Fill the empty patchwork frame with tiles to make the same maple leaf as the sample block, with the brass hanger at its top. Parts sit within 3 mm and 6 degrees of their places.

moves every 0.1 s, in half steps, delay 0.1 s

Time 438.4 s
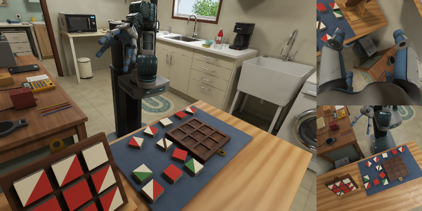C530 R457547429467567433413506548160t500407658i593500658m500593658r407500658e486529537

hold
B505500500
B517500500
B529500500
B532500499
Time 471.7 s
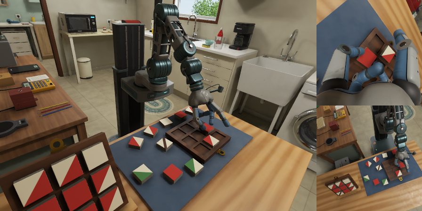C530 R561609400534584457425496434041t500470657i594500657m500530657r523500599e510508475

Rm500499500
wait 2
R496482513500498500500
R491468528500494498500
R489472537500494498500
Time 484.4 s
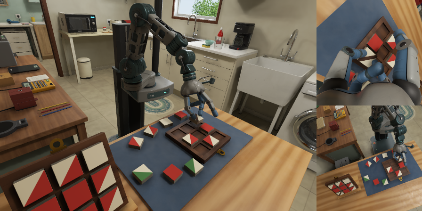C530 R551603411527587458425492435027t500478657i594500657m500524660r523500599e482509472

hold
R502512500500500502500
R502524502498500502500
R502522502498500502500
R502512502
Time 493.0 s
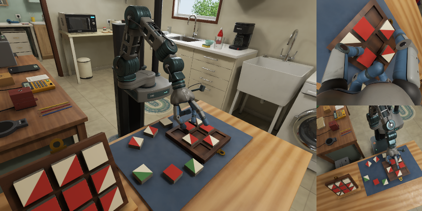C530 R540609401531585457424495435043t500468656i594500657m500530659r523500599e477512469

Rt500509503m500498500
Rt500505501m500499500
Rt500500499
Rt500496497
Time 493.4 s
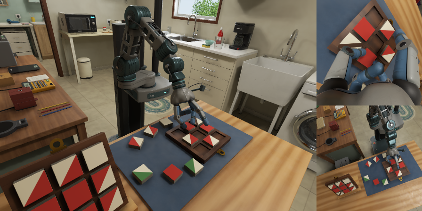C530 R540609401531585457424495435034t500475659i594500657m500528659r523500599e477511469

Rt500493496
Rt500496498
R498498500t500499501m500500499
R491482504500502500500t500502502
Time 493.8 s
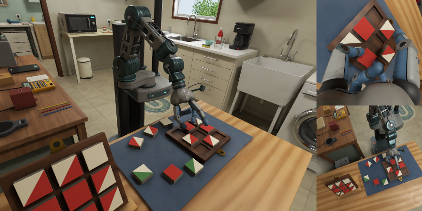C530 R540609401531585457424495435040t500469655i594500657m500528658r523500599e477512469

R478468511502504498500t500502502
R456468523501506496500
R433482532502508498500
R424494536502510498500
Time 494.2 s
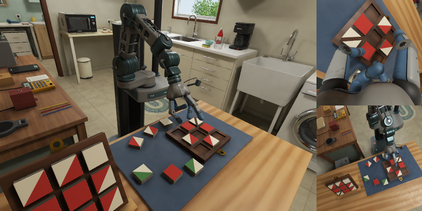C530 R533603404531585456422496438038t500471657i594500657m500528658r523500599e471510474

R424506538501510496500
R435526531501510496500
R450540524502508498500
R472542514502506498500
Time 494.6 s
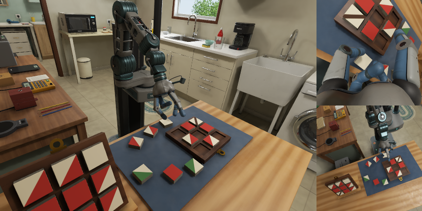C530 R518606411530584455417499444038t500472657i594500657m500528658r523500599e461508483

R489534506502506498500
R498520502
hold
hold
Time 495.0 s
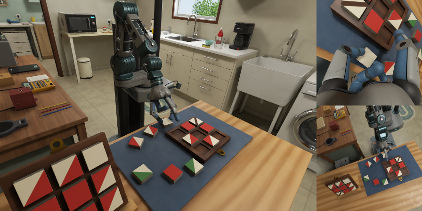C530 R515612413529584454416500446038t500472657i594500657m500528658r523500599e462508482

R500500500
hold
hold
Rt500506500m500492500
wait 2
